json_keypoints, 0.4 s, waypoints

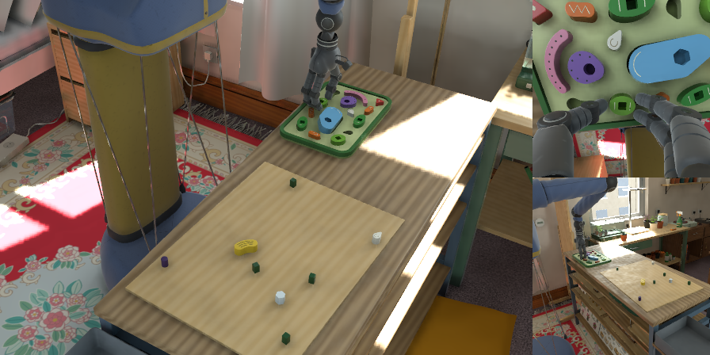R 496 207 37, -2 -1 -100, -6 -100 1, 44, tips 0 -34 176, 15 32 178, -15 32 178. Base. Camera 1455 -1329 1185, -47 62 -63, 79 61 1
{"arm": {"points": [498.4, 207.7, 157.2, 498.3, 238.2, 36.9, 494.7, 174.8, 37.5], "thumb": [0.0, -33.6, 176.0], "index": [15.2, 32.4, 177.6], "middle": [-15.2, 32.4, 178.1]}, "base": [0.0, 0.0, 0.000]}

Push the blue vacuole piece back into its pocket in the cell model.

{"arm": {"points": [501.2, 199.5, 177.8, 500.7, 230.9, 57.5, 497.6, 165.9, 58.1], "thumb": [0.0, -34.2, 176.0], "index": [15.2, 32.7, 178.6], "middle": [-15.2, 32.7, 178.1]}}
